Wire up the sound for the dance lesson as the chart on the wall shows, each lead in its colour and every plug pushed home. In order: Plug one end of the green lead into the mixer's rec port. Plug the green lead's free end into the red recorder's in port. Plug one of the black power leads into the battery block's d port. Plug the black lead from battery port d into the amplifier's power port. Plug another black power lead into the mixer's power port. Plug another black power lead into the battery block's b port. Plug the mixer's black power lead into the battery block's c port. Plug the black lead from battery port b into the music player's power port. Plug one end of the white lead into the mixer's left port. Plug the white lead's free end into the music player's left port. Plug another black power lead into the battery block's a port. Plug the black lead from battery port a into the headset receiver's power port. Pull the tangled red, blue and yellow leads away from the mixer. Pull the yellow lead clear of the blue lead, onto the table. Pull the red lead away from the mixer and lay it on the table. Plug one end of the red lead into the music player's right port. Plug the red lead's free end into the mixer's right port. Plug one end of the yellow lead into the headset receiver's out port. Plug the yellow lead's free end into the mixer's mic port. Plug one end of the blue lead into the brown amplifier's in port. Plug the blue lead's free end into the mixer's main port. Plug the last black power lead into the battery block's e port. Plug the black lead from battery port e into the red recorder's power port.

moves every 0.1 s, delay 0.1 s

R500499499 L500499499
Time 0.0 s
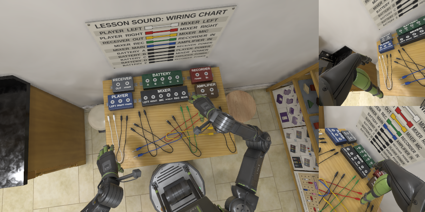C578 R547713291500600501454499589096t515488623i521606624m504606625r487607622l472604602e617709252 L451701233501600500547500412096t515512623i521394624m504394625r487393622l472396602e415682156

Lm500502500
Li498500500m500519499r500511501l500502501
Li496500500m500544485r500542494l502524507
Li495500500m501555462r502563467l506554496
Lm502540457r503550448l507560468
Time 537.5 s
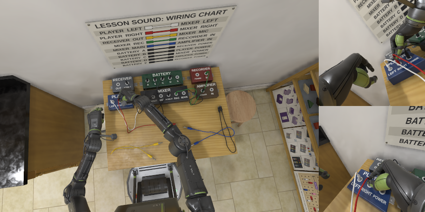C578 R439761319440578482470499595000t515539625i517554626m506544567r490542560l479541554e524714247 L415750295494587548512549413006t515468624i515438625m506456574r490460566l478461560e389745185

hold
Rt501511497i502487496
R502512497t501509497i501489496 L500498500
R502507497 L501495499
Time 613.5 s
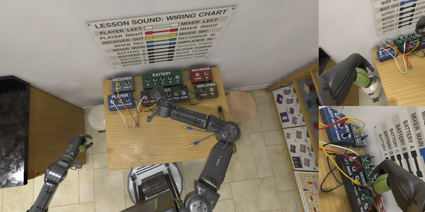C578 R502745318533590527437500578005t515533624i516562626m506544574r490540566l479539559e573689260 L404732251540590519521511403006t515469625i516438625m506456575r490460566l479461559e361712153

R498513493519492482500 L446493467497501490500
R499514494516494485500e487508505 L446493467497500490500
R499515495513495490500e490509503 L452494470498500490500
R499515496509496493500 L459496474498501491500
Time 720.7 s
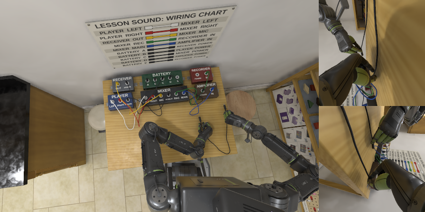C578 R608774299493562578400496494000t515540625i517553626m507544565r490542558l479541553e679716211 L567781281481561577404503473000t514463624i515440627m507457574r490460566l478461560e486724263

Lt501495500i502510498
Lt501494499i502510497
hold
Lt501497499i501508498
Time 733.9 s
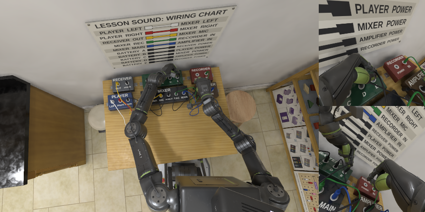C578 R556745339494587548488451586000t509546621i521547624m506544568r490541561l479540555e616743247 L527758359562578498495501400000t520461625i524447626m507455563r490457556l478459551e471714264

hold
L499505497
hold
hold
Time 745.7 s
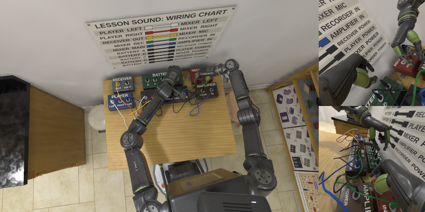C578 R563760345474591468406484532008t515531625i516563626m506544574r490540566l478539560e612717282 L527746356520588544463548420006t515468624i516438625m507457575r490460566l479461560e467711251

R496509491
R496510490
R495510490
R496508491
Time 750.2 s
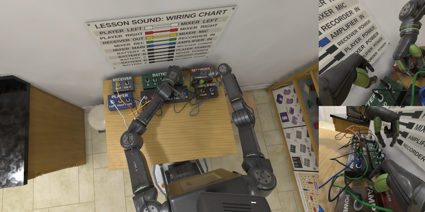C578 R556770343473591469407484532000t515536624i516559626m506544574r490540566l478539560e607721281 L527746356520588544463548420006t515468624i516438625m507457575r490460566l479461560e467711251

Rt500504500i501493499
Rt500504500i501494499
Rt500505500
Rt499506499i501494498
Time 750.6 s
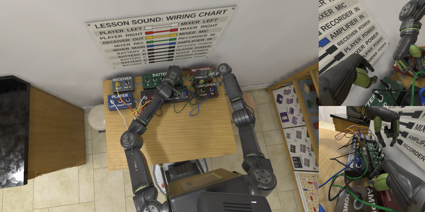C578 R556770343473591469407484532000t516539625i516553626m506544574r490540566l478539560e607721281 L527746356520588544463548420006t515468624i516438625m507457575r490460566l479461560e467711251

Rt499507499
Rt500506498
Rt501510496i502489496m500500498r500501498l501500498
Rt501514494i503484494m500500497r500500497
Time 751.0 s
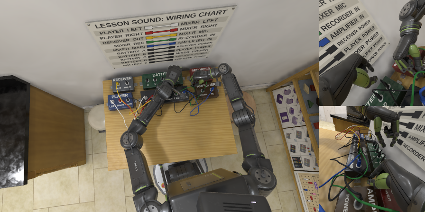C578 R556770343473591469407484532000t515541625i516553626m506544574r490540566l478539560e607721281 L527746356520588544463548420006t515468624i516438625m507457575r490460566l479461560e467711251

Rm500500497r500500497l501500497
Rm500500497r500500497
Rm500500497r500500497l501500497
Rm500500497r500500497
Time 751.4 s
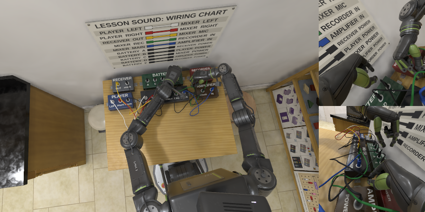C578 R556770343473591469407484532000t516542624i519551626m506544571r490540563l479539557e607721281 L527746356520588544463548420006t515468624i516438625m507457575r490460566l479461560e467711251

R499496498t500515495i500485494m500500497r500500497l500500498
R499494498m500500497r500500497l500500498
R499491498t501515494m500500497l500501498
R500489498i503484494m500500497r499501498
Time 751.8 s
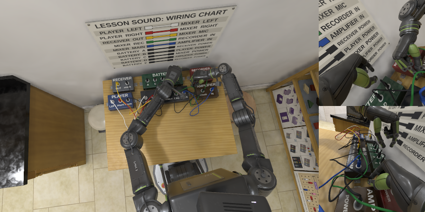C578 R556769343473591469407484532000t514541625i516552626m506544567r491540559l479539554e607721281 L527746356520588544463548420006t515468624i516438625m507457575r490460566l479461560e467711251

R500486498l500501499
R500483498499501500500t502516494m500501498l500501499
R501478500498502500500r500501499l500501499
R501472501497503499500l500501499
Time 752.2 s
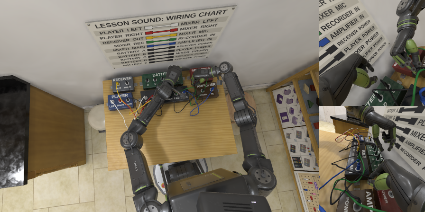C578 R556764343473591468407484532000t515541625i518550625m506544564r490541557l479540552e609720281 L527746356520588544463548420006t515468624i516438625m507457575r490460566l479461560e467711251

R502469504494506499500r500501499
R504471507489510499500r500501499
R506478509486513499500r500502499
R506488509486513499500
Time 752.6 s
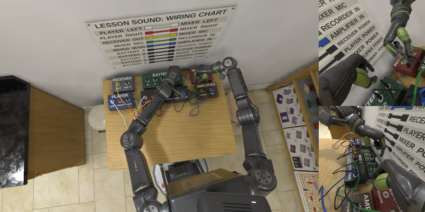C578 R557752345471588462410489542000t515541625i518550625m506545563r490542556l478541551e610716283 L527746356520588544463548420006t515468624i516438625m507457575r490460566l479461560e467711251

R505497508488512499500
R504501505491510500500
R502501502494506500500
hold
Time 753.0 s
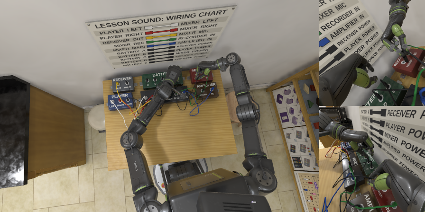C578 R560749349464580452419499559000t515541625i518550625m506545563r490543556l478541551e608710285 L527746356520588544463548420006t515468624i516438625m507457575r490460566l479461560e467711251

R499499498
hold
hold
hold
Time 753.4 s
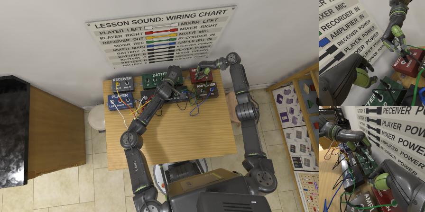C578 R560750350463579451420500560000t515541625i518550625m506545563r490543556l478541551e606709286 L527746356520588544463548420006t515468624i516438625m507457575r490460566l479461560e467711251

hold
hold
R500498496500501500500
hold
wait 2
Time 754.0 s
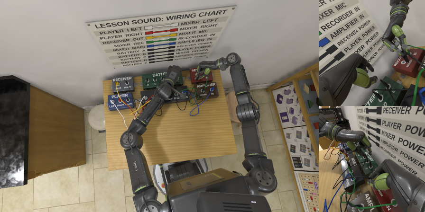C578 R560750350463579451421500561000t515541625i518550625m506545563r490543556l478541551e607710286 L527746356520588544463548420006t515468624i516438625m507457575r490460566l479461560e467711251

R501495501500505500500
R503493505500510500500
R506494509500516500500e519511492
R508496512500520501500e522512490
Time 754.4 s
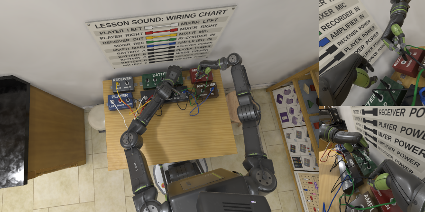C578 R560749351459579454425500567000t515541625i518550625m506545563r490543556l478541551e610712284 L527746356520588544463548420006t515468624i516438625m507457575r490460566l479461560e467711251

R508500513500521501500
R506502512500520500500
R505504510501517500500
R503505507501513500500
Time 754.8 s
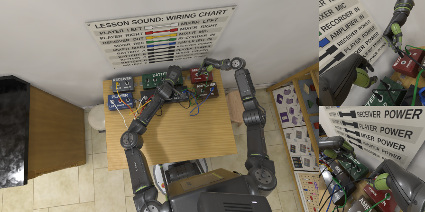C578 R564749358447579468449500586000t515541625i518550625m506545563r490543556l478541551e619718280 L527746356520588544463548420006t515468624i516438625m507457575r490460566l479461560e467711251

R502508504500508500500
R501508502500505500500
R500504500
R500500498
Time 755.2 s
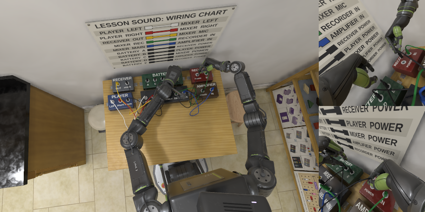C578 R565752361443579476461500592000t515541625i518550625m506545563r490543556l478541551e621721277 L527746356520588544463548420006t515468624i516438625m507457575r490460566l479461560e467711251

hold
hold
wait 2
R499499499
R499499500
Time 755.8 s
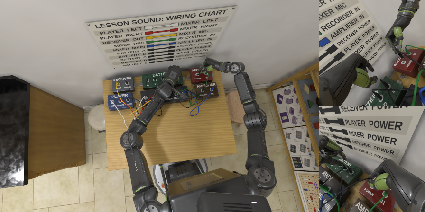C578 R565753361443579477462500592000t515541625i518550625m506545563r490543556l478541551e621721277 L527746356520588544463548420006t515468624i516438625m507457575r490460566l479461560e467711251

hold
hold
hold
R498499498 L503499493500496500500
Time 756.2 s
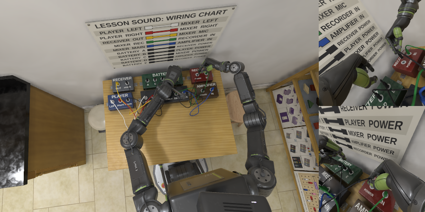C578 R565753361443579476462500592000t515541625i518550625m506545563r490543556l478541551e621721277 L527746356520588544463548420006t515468624i516438625m507457575r490460566l479461560e467711251

R497500498 L508499487500492500500
R497501498 L512498483501488500500
R498501499 L514497481501484500500
R497501499 L517498477500481500500
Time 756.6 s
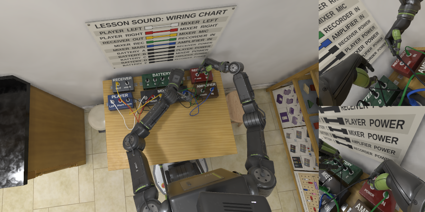C578 R564754361443579476462500592000t515541625i518550625m506545563r490543556l478541551e620721277 L530746351514588546474548416006t515468624i516438625m507457575r490460566l479461560e468718248

R497500499 L519498475500479500500
R497500498 L518498476501479500500e529515497
R497500498 L516497479501482500500e524505502
R497501499 L513498483500486500500e518497505
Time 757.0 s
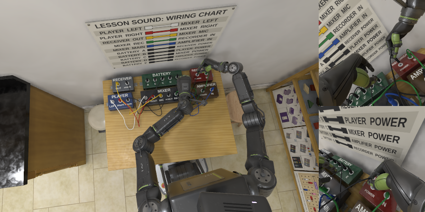C578 R563755362443579477462500592000t515541625i518550625m506545563r490543556l478541551e620721278 L538746341500587549501549413006t515468624i516439625m507457575r490460566l479461560e479728245

L509499487500490500500e513493507
R498499499 L505499493500495501500e507494505
R499499498 Le504497503
hold
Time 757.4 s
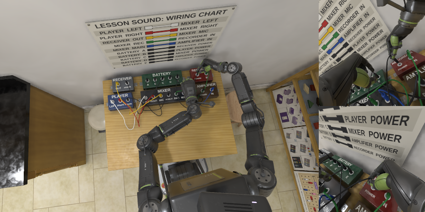C578 R562755362443579476462500592000t515541625i518550625m506545563r490543556l478541551e619721278 L541746337494587548511549413006t515468624i516438625m507457575r490460566l479461560e484727247

L499498498500500500500
hold
hold
R500500498
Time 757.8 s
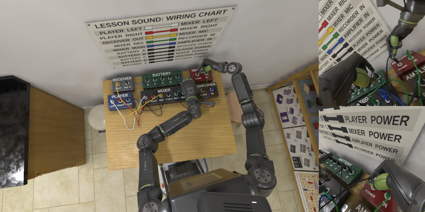C578 R562755362443579477462500592000t515541625i518550625m506545563r490543556l478541551e619721278 L541746337493587548511549413006t515468624i516438625m507457575r490460566l479461560e484727247

R500501497
R500501497
R500501498
R499502498
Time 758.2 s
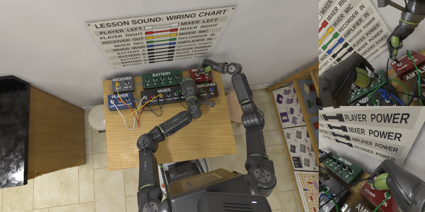C578 R563756361443579477462500592000t515541625i518550625m506545563r490543556l478541551e619722277 L541746337493587548511549413006t515468624i516438625m507457575r490460566l479461560e484727247

R499503498
R502503500
R504502501
R503502500
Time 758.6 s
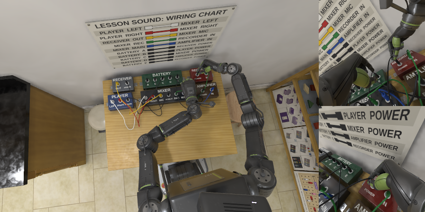C578 R563758362443579477462500592000t515541625i518550625m506545563r490543556l478541551e619722277 L541746337493587548511549413006t515468624i516438625m507457575r490460566l479461560e484727247

hold
Rt501513496i501488496
Rt500509497i500492497m500500502r500499502l500500501
Rt500510497m500499503r500499503l501499502
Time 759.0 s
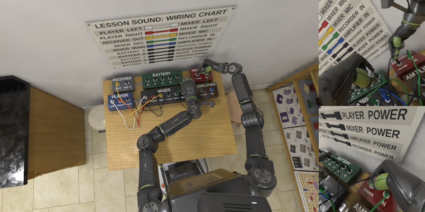C578 R564758362443579477462500592000t515540625i518550625m506545563r490543556l478541551e618722278 L541746337493587548511549413006t515468624i516438625m507457575r490460566l479461560e484727247

R499503499t501511497i501491497m500499503r500499503l501499503
R500505499t501512497
R500506498t501513496i502489496
R500507498t501514495i502488495l500500499
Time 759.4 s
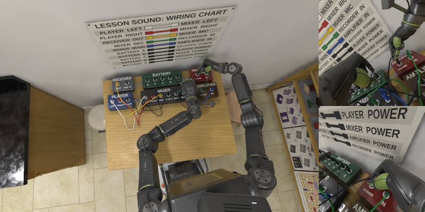C578 R564758363443579477462499592000t515540625i517550625m506544566r490542559l479540554e618722278 L541746337493587548511549413006t515468624i516438625m507457575r490460566l479461560e484727247

Rt501515495i502487495m500501499r499500499
Rt501516494i502486494r499500498l500501498
R499505497t501517494i502484493m500501498r500501498
Rm500500498r500501498
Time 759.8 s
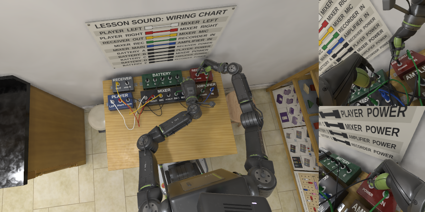C578 R564759363443579477462499592000t515541625i518550625m506545565r490542558l478541552e617722278 L541746337493587548511549413006t515468624i516438625m507457575r490460566l479461560e484727247

hold
Rm500500499l500500499
Rt503514495i502488495
Rt503515494i502487494
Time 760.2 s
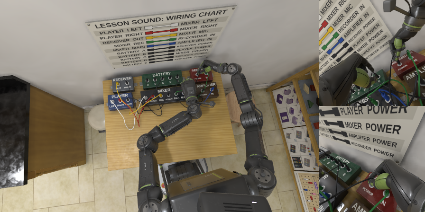C578 R564760362443579477462500592000t513542625i518549625m506545563r490543557l478541551e617722278 L541746337493587548511549413006t515468624i516438625m507457575r490460566l479461560e484727247

Rt503516494i501486494m500500499
R498499498
R497499497
R497499497
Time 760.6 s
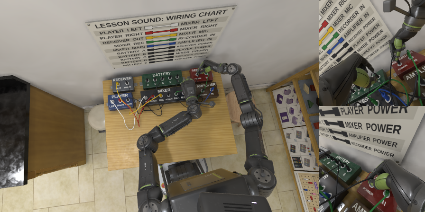C578 R564760362443579477462500592000t513543624i521549625m506545562r490543556l478541551e617722278 L541746337493587548511549413006t515468624i516438625m507457575r490460566l479461560e484727247

R498499497
hold
hold
hold
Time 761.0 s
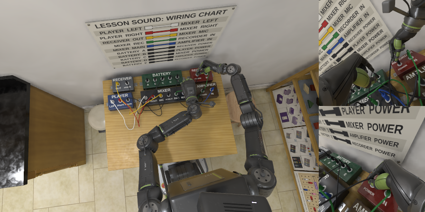C578 R563760362443579477462500592000t513543624i521549625m506545562r490543556l478541551e618723277 L541746337493587548511549413006t515468624i516438625m507457575r490460566l479461560e484727247

hold
hold
hold
hold
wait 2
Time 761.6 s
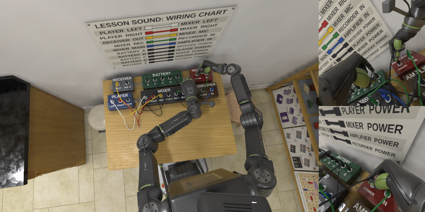C578 R563760362443579476462500592000t513543624i521549625m506545562r490543556l478541551e618723277 L541746337493587548511549413006t515468624i516438625m507457575r490460566l479461560e484727247

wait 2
R499500499
R498502499
R497503499
R498504499
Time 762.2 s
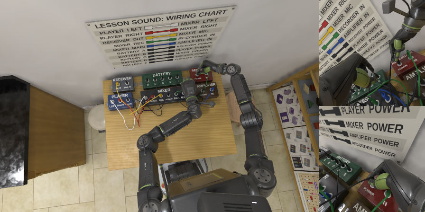C578 R563761362443579477462500592000t513543624i521549625m506545562r490543556l478541551e617723278 L541746337493587548511549413006t515468624i516438625m507457575r490460566l479461560e484727247

R499502498
R499501498
hold
R500499499
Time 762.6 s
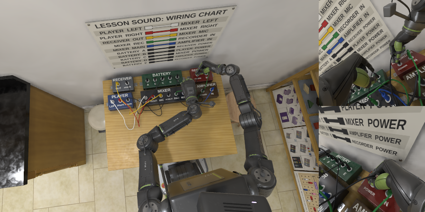C578 R563763362443579476462500592000t512543624i521548625m506545562r490543556l478541551e616723277 L541746337493587548511549413006t515468624i516438625m507457575r490460566l479461560e484727247

hold
Rt503507498i498495498m500501498r500501498l500501499
R499499498t502504499i497497499m500500501r500501500l501500500
Rt502504498i498497498m500499503r500499502l501499502
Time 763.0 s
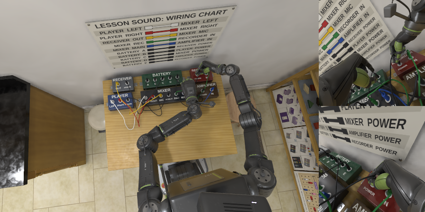C578 R563763362443579477462500592000t512543624i520549625m506545562r490543556l478542551e616723278 L541746337493587548511549413006t515468624i516438625m507457575r490460566l479461560e484727247

Rm500499505r500498503l501499503
Rt503508498i501495498m500499504r500498503l500499503
Rt504515496i502491496
Rt504519494i502487494m500500499r500501499l500500499
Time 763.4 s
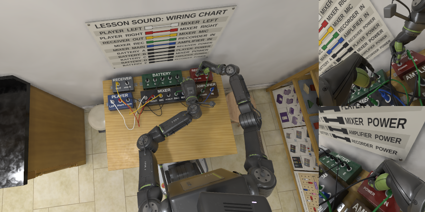C578 R563763362443579477462500592000t512539625i518547624m506544566r490541559l478541553e616723277 L541746337493587548511549413006t515468624i516438625m507457575r490460566l479461560e484727247

Rm500501498r500501498
Rt505519494m500500497r500501498
Rm500500498r500501498l500501499
Rt507514496i501494498m500500501r499500500l501500500
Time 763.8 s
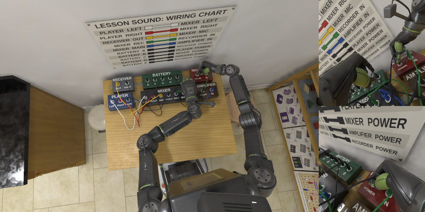C578 R563763362443579476462500592000t509540625i518544623m506544565r490542558l478541552e616723277 L541746337493587548511549413006t515468624i516438625m507457575r490460566l479461560e484727247

Rt506502499i499506501m500499506r500498503l501498503
Rt506493499i498516502m500498508r500499505l501498506
Rt505490500i498514501m500499507r500499504l500499504
Rm500501505
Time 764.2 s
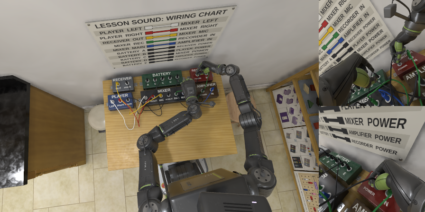C578 R563763362443579477462500592000t511539624i517551625m506543570r490541560l479539555e616723277 L541746337493587548511549413006t515468624i516438625m507457575r490460566l479461560e484727247

Rm500501502r500500502l500500502
Rr500500502
Rr500500502
R500494499r500500502l501500501
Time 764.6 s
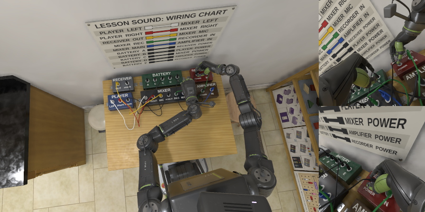C578 R563763362443579477462500592006t515531625i515562626m506544574r490541563l478539558e616723277 L541746337493587548511549413006t515468624i516438625m507457575r490460566l479461560e484727247

R501489499
R503487499
R505488499r500499501
R505491500
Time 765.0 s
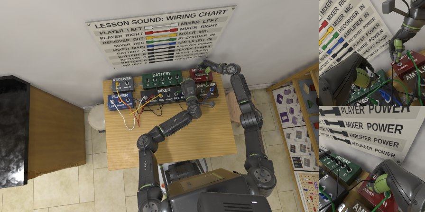C578 R563760362443579477462500592007t515531625i515562626m506544574r490541565l479539559e617722278 L541746337493587548511549413006t515468624i516438625m507457575r490460566l479461560e484727247

R504494500
R502497499
hold
hold
